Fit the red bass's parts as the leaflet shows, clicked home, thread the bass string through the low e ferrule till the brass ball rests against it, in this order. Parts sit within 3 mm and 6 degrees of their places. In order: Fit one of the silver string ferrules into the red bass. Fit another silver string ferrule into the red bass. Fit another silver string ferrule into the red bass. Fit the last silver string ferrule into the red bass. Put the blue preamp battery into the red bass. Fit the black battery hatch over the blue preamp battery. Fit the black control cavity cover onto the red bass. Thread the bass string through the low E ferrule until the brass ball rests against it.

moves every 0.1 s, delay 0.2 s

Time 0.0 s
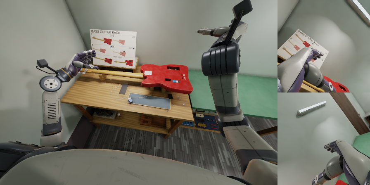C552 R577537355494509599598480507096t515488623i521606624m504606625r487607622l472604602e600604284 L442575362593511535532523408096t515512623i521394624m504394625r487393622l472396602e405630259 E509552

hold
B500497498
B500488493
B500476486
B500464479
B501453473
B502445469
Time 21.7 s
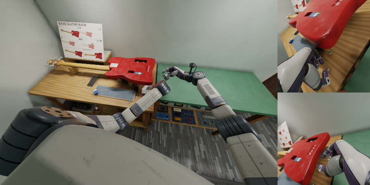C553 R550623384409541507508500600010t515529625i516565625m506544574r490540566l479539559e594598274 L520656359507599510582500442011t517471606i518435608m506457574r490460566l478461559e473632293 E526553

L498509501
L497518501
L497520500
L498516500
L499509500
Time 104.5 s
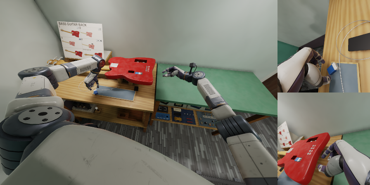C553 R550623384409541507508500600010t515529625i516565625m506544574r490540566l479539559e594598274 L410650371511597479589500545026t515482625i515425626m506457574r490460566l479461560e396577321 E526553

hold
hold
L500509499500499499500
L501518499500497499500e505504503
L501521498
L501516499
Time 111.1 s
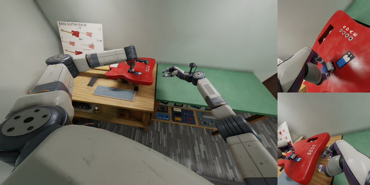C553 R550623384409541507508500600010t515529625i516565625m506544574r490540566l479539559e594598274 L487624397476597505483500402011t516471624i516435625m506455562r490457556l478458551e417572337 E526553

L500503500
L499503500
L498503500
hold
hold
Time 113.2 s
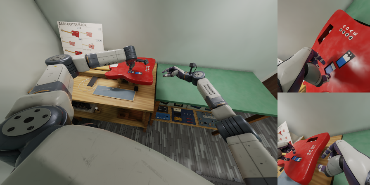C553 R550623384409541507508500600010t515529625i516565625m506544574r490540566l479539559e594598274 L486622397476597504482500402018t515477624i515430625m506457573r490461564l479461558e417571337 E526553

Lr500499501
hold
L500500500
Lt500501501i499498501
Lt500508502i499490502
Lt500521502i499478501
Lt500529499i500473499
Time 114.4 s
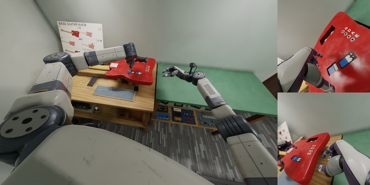C553 R550623384409541507508500600010t515529625i516565625m506544574r490540566l479539559e594598275 L486620397476597504482500402070t515511623i515395624m506457574r490460566l479461560e417570337 E526553

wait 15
L499501491501496498500t501486501i500517500
L497502482501492495500t501485500i500519497
L496504476504489492500t500487498i500516492
L495504476506487490500t500491493i501513484
L496505477508486488500t500489486i500506491
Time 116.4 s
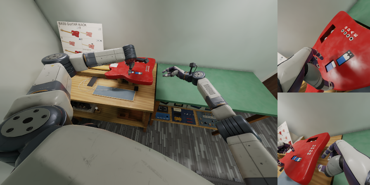C553 R550623384409541507508500600010t515529625i516565625m506544574r490540566l479539559e594598274 L485621392481598505491503400046t516497623i515414620m506457574r490460566l479461560e413571335 E526553

L496505480510487488500t500490485i500504492
L497505481511488488500t500496491i500501497
L497505482511489488500t499500499i500500499
L498505483510489488500t500496500i501504499m500500499r500500499l500500499
L498506483510489487500t500498499i500502499r499500500
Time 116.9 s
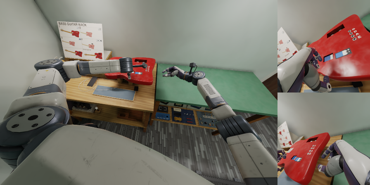C553 R550623384409541507508500600010t515529625i516565625m506544574r490540566l479539559e594598274 L484623382500598520515520403031t516486609i516422608m506457574r490460566l479461560e406575330 E526553

L498507483510490487500t501494498i501506498m500500498r500500498l500500498
L498507484511490486500t501501498i500498500m500500501r500500501l500500501e494507493
L499507484510490486500t500501499
L500508483509490485500
L501511484508489486500
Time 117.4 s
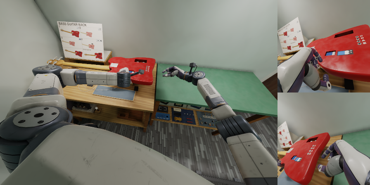C553 R550623384409541507508500600010t515529625i516565625m506544574r490540566l479539559e594598275 L484626375517591538538530412027t516483607i516424607m506457574r490460566l478461559e403579327 E526553

L501513485507488485500
L502516487505488485500
L504518488503488485500
L505520490501486486500
L506520493499485487500
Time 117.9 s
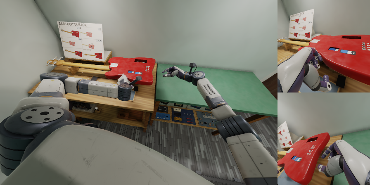C553 R550623384409541507508500600010t515529625i516565625m506544574r490540566l479539559e594598275 L485633368530580552561526425029t516483607i516423607m506457575r490460566l478461560e405588324 E526553

L507522496496485488500
L507522499494484490500e519518502
L507522500492484492500
L508521502492483494500e523522499
L509522503491483495500e526528494
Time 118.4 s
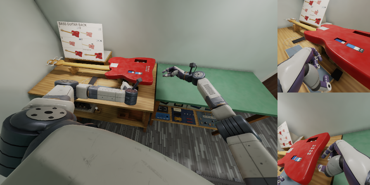C553 R550623384409541507508500600010t515529625i516565625m506544574r490540566l479539559e594598275 L489643366531578555583507444029t516483607i516423607m506457575r490460566l478461560e414598324 E526553

L509523504492482497500e529531491
L510525505493482498500e532532489
L510526507496482499500e535531488
L509524510499484499500e533527487
L508520511501487500500e528521488
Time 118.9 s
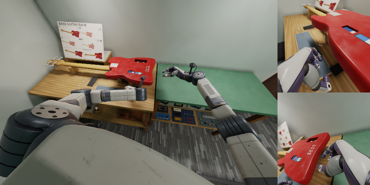C553 R550623384409541507508500600010t515529625i516565625m506544574r490540566l479539559e594598275 L493655368519583553596497471029t516483607i516423607m506457575r490460566l478461560e429613320 E526553

L505511508e517512492
L502504503501498500500
hold
hold
L501502506e503503497
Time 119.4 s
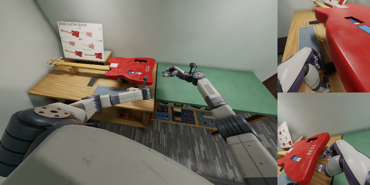C553 R550623384409541507508500600010t515529625i516565625m506544574r490540566l479539559e594598275 L495661372513582556598497483029t516483607i516423607m506457575r490460566l478461560e436619317 E526553

L503505513e508506495
L503506515e510507495
L503505514e509505497
L502504512e508504498
L502503511e507503498
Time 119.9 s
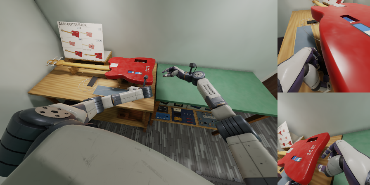C553 R550623384409541507508500600010t515529625i516565625m506544574r490540566l479539559e594598274 L495663377512582555598497483029t516483607i516423607m506457575r490460566l478461560e439621315 E526553

hold
L501501503
hold
L500500500t502487500i501511501
hold
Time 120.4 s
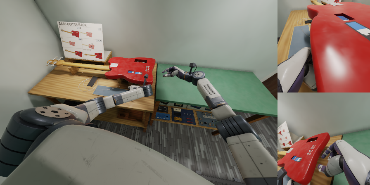C553 R550623384409541507508500600010t515529625i516565625m506544574r490540566l479539559e594598275 L496664380513582556598497483029t516483607i516423607m506457575r490460566l478461560e441622314 E526553

Li501512500
Lt500499499i500501499
Lt499504498i501503498m500500499r500500499l501500499
Lt499501498i501505497m500500497r500500497l501500497
hold
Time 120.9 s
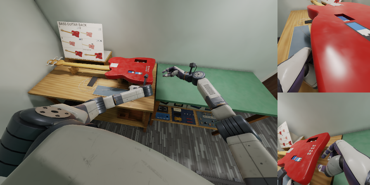C553 R550623384409541507508500600010t515529625i516565625m506544574r490540566l479539559e594598275 L496663380513582556598497482017t517476607i517431608m506457574r490460566l478461560e441622314 E526553

Lt500498499i500504499m500500497r500500497l501500497
Lm500500497r500500497l500500498
Lm500500497r500500497l500500498
Lt500499499i500503499m500500497l500499498
Lr500499499
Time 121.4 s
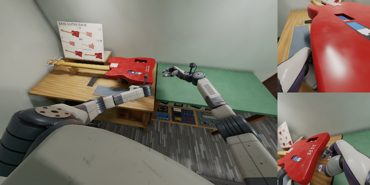C553 R550623384409541507508500600010t515529625i516565625m506544574r490540566l479539559e594598275 L496663380513582556598497482018t517477607i517432608m506457569r490460561l479460555e441622314 E526553

L500496496
L498492491e497505493
L496490485501502500500e491509486
L494492480501506499500e484511481
L491493478501511499500e474508479
L488494480501516499500e465501482
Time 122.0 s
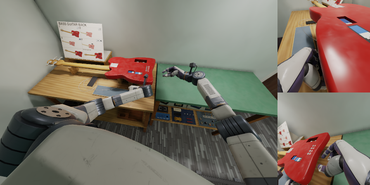C553 R550623384409541507508500600010t515529625i516565625m506544574r490540566l479539559e594598274 L495661375514582556598497480018t517477606i517432608m506457568r490459560l479460554e438625310 E526553

L488496486501518500500e460494488
L488498492502520499500e458487494
L489500496502520499500e459483496
L489500496501520499500e460480497
L489500496501520499500e461478497
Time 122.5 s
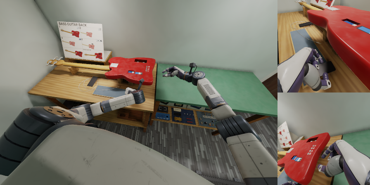C553 R550623384409541507508500600010t515529625i516565625m506544574r490540566l479539559e594598275 L490658368530580551588496454018t517477606i517432608m506457567r490459560l479460554e419621304 E526553

L489500497501520499500e462475498
L489500497501520499500e464472498
L490499498502520499500e466470498
L490500497501520499500e469469498
L489500497501519499500e471468499
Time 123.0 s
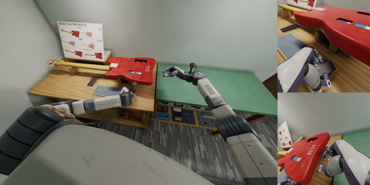C553 R550623384409541507508500600010t515529625i516565625m506544574r490540566l479539559e594598274 L486658366547579539568496426018t517477606i517432608m506457567r490459560l479460554e401609303 E526553

L489499498501519499500
L490499498502520499500
L490499498501520499500
L489500498501520499500
L490500498501519499500
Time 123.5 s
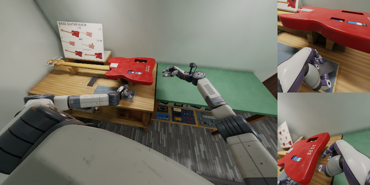C553 R550623384409541507508500600010t515529625i516565625m506544574r490540566l479539559e594598274 L481658364559577523539498408018t517477606i517432608m506457567r490459560l479460554e388593303 E526553

L491501498501517499500
L494505499501513499500
L497509500501509499500
L499507500500505499500
L500503500500502500500
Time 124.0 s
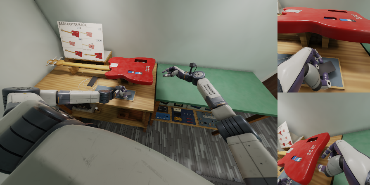C553 R550623384409541507508500600010t515529625i516565625m506544574r490540566l479539559e594598275 L478659363564576507512499401018t517477606i517432608m506457567r490459560l479460554e384585302 E526553

hold
hold
hold
L500501500
L500503500
L500504500
